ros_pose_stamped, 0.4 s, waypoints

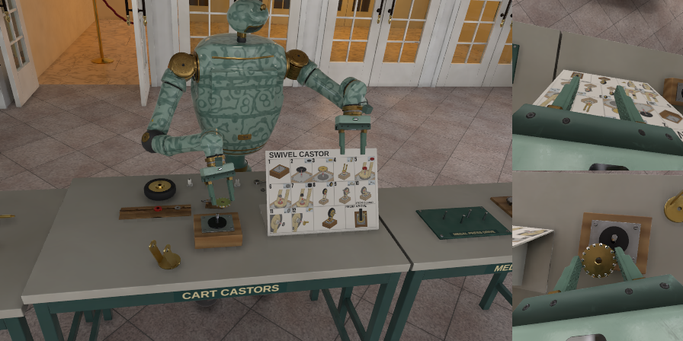R 505 -176 120, 51 9 -86, 19 -98 1, 58. L 569 260 300, 49 -10 -87, -19 -98 0, 60. Base. Camera 1600 -437 902, -82 28 -50, 29 95 6
right_pose: {position: {x: 0.5048, y: -0.1758, z: 0.1204}, orientation: {x: -0.959, y: -0.094, z: -0.267, w: 0.021}}
right_gripper: {position: 0.0581}
left_pose: {position: {x: 0.5691, y: 0.2597, z: 0.3004}, orientation: {x: 0.961, y: -0.091, z: 0.258, w: 0.026}}
left_gripper: {position: 0.0602}
base: {forward: 0.0000, left: 0.0000, turn_left: 0.000}

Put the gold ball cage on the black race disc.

right_pose: {position: {x: 0.5430, y: -0.2083, z: 0.1212}, orientation: {x: -0.967, y: -0.061, z: -0.245, w: 0.009}}
right_gripper: {position: 0.0481}
left_pose: {position: {x: 0.5691, y: 0.2601, z: 0.3002}, orientation: {x: 0.961, y: -0.091, z: 0.258, w: 0.026}}
